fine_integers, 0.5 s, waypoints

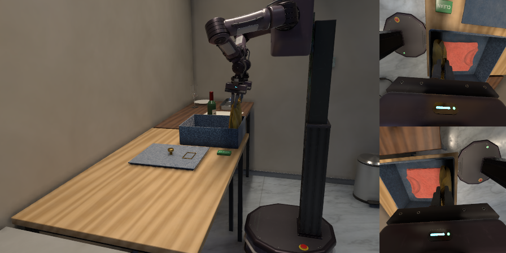R 315 -77 1005, 14 1 -99, -99 0 -14, 7. L 322 73 1006, 14 -1 -99, 99 0 14, 7. Base. Camera 58 1607 1333, 31 -91 -27, -95 -31 -4
31456,-7737,100508,-21489,21425,-1424,729,32224,7330,100628,21446,21452,1417,714,0,0,0

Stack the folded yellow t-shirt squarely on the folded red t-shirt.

31434,-7773,99894,-21484,21443,-1316,475,32204,7347,99932,21444,21462,1390,466,0,-15,-1
